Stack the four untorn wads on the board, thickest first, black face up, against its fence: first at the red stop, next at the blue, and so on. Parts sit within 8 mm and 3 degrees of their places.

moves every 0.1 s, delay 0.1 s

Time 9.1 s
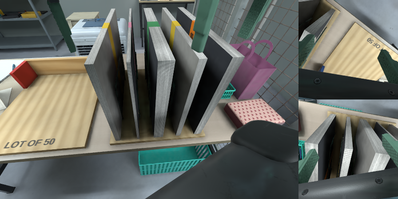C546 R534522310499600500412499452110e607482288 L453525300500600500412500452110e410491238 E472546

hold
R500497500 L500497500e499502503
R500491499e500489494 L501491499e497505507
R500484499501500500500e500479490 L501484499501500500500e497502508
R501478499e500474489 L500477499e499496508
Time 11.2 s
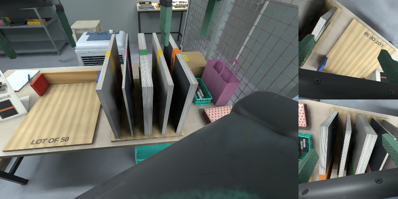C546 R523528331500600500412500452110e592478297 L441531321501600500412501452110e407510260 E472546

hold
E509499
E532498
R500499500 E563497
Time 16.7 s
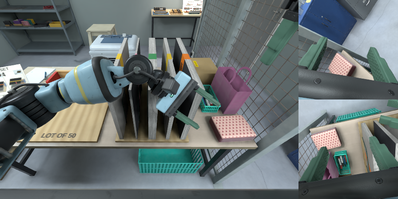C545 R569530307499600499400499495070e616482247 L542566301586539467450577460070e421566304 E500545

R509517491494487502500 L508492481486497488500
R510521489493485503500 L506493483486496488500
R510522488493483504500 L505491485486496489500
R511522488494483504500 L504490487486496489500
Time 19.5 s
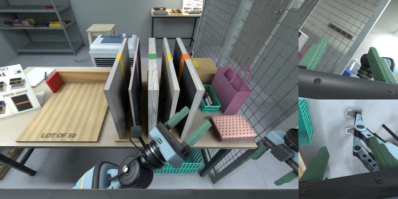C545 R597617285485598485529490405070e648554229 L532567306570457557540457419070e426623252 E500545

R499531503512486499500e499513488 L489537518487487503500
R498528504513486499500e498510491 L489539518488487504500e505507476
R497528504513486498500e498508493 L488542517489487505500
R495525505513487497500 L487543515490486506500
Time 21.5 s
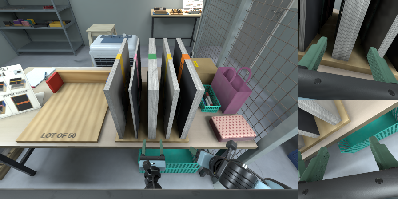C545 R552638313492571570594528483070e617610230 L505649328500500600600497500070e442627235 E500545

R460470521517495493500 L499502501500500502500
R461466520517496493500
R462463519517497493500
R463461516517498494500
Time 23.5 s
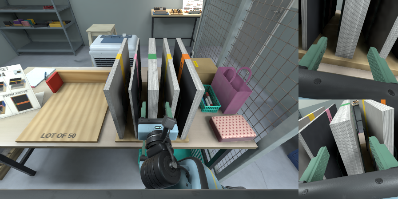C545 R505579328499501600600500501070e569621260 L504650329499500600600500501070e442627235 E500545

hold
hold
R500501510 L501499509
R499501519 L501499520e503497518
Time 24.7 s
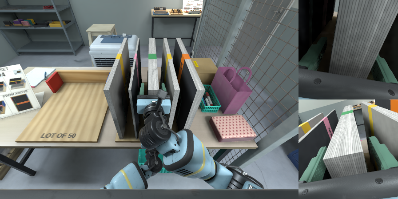C545 R504579354499500600600500501070e568614272 L505650355499500600600500501070e449622255 E500545

R500500507 L500500507
L500499506
L500499506
R500501502500500500460 L500499506500500500460
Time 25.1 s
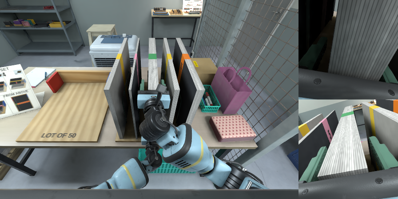C545 R504579359499500600600500501070e568613275 L504650359499500600600500501070e450621258 E500545

R500501501500500500460 L500499506500500500460
R500501501500500500460 L500499506500500500460
R500501501499500500460 L500499506500500500460
R499501501499499500460 L500499506500500500460
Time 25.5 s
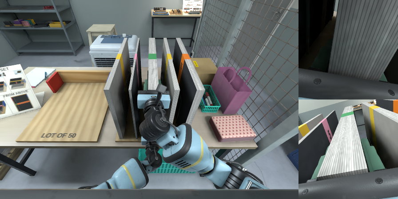C545 R504579359499500600600500501040e568613275 L504650359499500600600500501041e450621258 E500545

R499501501500499500500
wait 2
R499500497 L501494508501500500500
R499498493501499500500 L500488509502500500500
R499496489502499500500 L500482511503500500500
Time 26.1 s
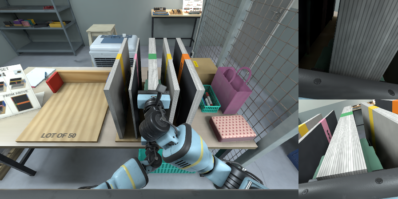C545 R504579358500500600600500500040e567613274 L504650358499500600600500501040e450621257 E500545

R499493486503499500500 L500476512504500500500
R499486484504499500500 L500468513
R498478482 L501458514
R497468479505498500500 L500448514506500499500
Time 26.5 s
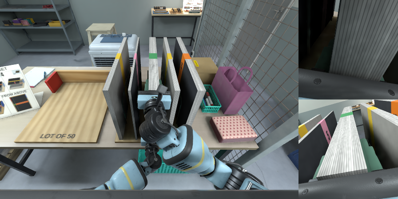C545 R505577356500500600600500500040e567613272 L504648356499501600600501501040e448622254 E500545

R497463477506499500500 L500443514507500499500
R497456476506498500500 L501436513507500499500
R497450474507498500500 L500430513508500499500
R497445471508498500500 L500425513509500499500
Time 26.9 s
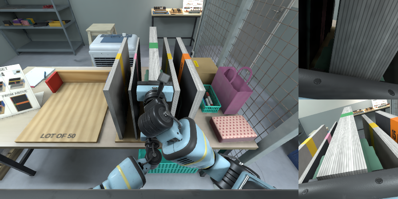C545 R505563354500496600600500500040e565610277 L504634357499497600600501501040e446622253 E500545

R496443470508499500500 L500423512509500499500
R497443472507498500500 L500423511508500499500
R498443475506498500500 L499423511507500499500
R498442478505499500500 L499423511e505490522
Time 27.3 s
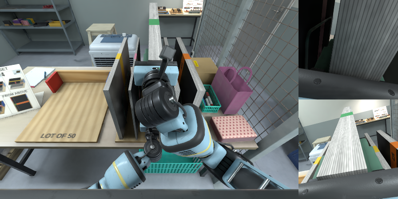C545 R505541349500489599600500500040e558602286 L504611357499490599600500501040e445622254 E500545

R497442481 L498423511
R497442482 L498423510504500500500
R497442482e484459521 L497424509
R497442481e490453522 L498424508
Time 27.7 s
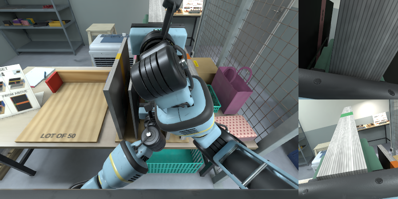C545 R505517348501487599600500499040e549587295 L505588358500488599600501500040e446620258 E500545

R496443481e496448521 L498424508
R496446481503498500500e498448518 L498428508
R497451481e495455511 L497433507
R497459481e497462507 L497441506
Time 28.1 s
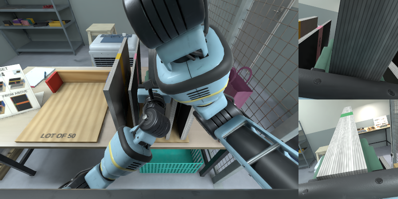C545 R505495348500486599600499499040e547566304 L505566358500487599600500500040e452615267 E500545

R496465481e501464506 L497447505
R496474481e501474503 L498456506
R497482481 L498464506
R497489482 L498471505
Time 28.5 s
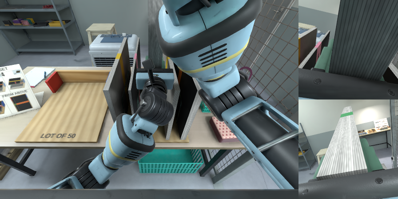C545 R505481348500486599600499500040e548552307 L505552358499486599600500501040e455610273 E500545

R497494482
hold
hold
hold
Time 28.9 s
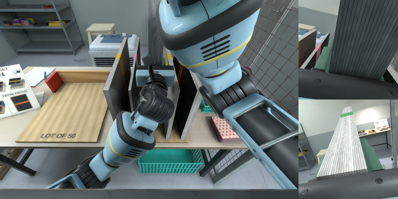C545 R505480348500486599600499500040e548550307 L505550359499486599600500501040e456610273 E500545

B500501500
R497496481 B500503500
B499505500
L496479505 B499508500
B499510500
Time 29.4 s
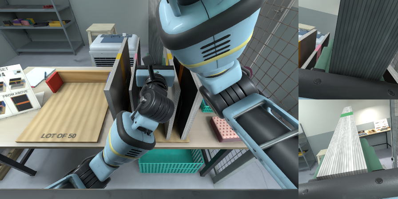C545 R505480348501486599600500499040e547550307 L505550359500486599600500500040e456609273 E500545

B499512500
B499514500
B499516500
B499518500
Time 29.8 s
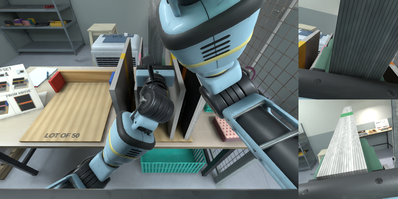C545 R505480348500486599600500500040e547550307 L505550359499486599600500501040e456610274 E500545

B498520500
B498522500
B498524500
B498526500
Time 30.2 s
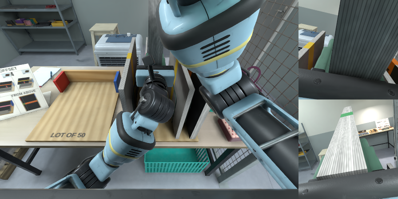C545 R505480348500486599600500499040e547550307 L505550359500486599600500500040e456610273 E500545

B498527500
B498529500
B497530500
B497532500
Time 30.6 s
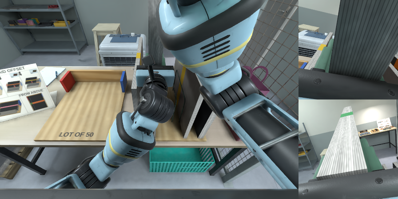C545 R505480348500486599600500500040e547550307 L505550359499486599600500501040e456610273 E500545

B497533500
B497535500
B497536500
B497537500
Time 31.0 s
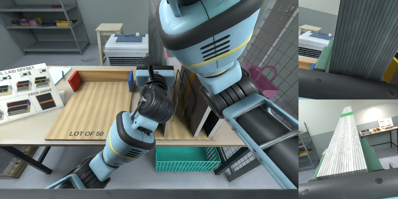C545 R505480348500486599600500500040e547550307 L505550359500486599600500500040e456610273 E500545

B497537500
B497538500
B497539500
B497540500
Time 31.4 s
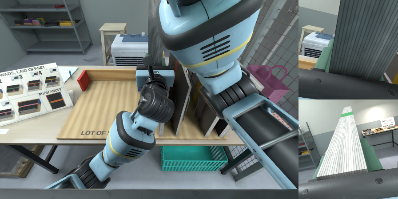C545 R505480348500486599600500500040e545550307 L505550359499486599600500501040e454610273 E500545

B496540500
B496541500
B497541500
B497541500
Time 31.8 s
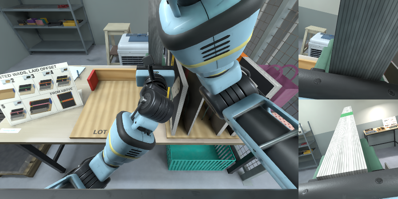C545 R505480349500486599600500500040e545550307 L505550359499486599600500501040e454610273 E500545

B497540500
B497540499
B496540499
B496540500
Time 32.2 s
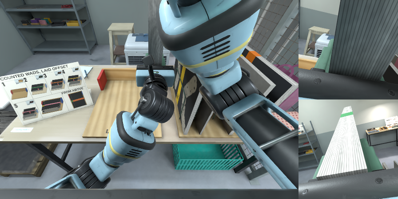C545 R505480349500486599600499500040e548550307 L505551359499486599600500501040e456610273 E500545

B497540500
B497539500
B497537500
B497536500
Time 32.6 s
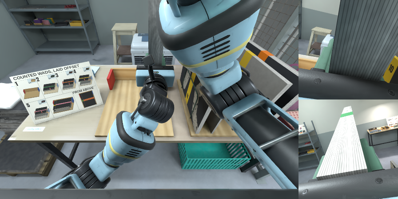C545 R505480348500486599600499500040e548550307 L505550359499486599600500501040e456610274 E500545

L499478504502500500500 B497536500
B497535500
B497534500
B497533500
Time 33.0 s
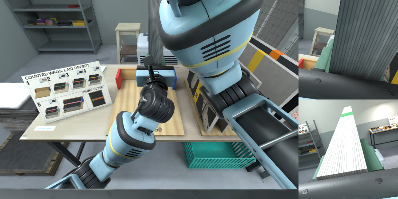C545 R505480349500486599600500500040e548550307 L505551359500486599600500501040e456610273 E500545

L498478505 B497531500
B498530500
B498528500
B498526500
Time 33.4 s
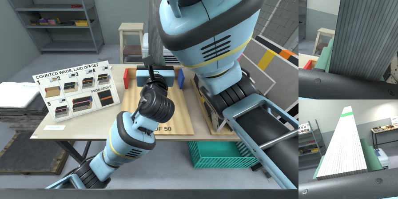C545 R505480348500486599600499500040e548550307 L505550359499486599600500501040e456610273 E500545

B498524500
B498523500
B498521500
B498519500
